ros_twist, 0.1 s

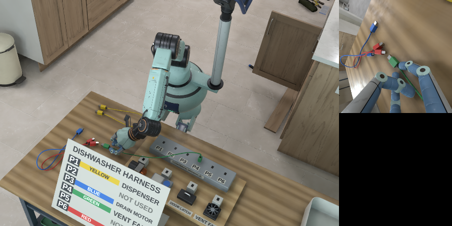R 546 -26 29, 12 -65 -75, -15 74 -66, 26, tips 0 28 102, 15 9 147, -15 9 146. Base. Camera 1393 563 1333, -64 -25 -72, -45 89 9

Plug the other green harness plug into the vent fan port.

twist: {linear: {x: 0.003, y: -0.011, z: -0.028}, angular: {x: -0.01, y: 0.03, z: -0.09}}
gripper: {position: 0.026}
thumb: {thumb_x: 0.000, thumb_y: 0.000, thumb_z: 0.000}
index: {index_x: 0.000, index_y: 0.000, index_z: 0.000}
middle: {middle_x: 0.000, middle_y: 0.000, middle_z: 0.000}
cmd_vel: {linear: {x: 0.000, y: 0.000}, angular: {z: 0.00}}
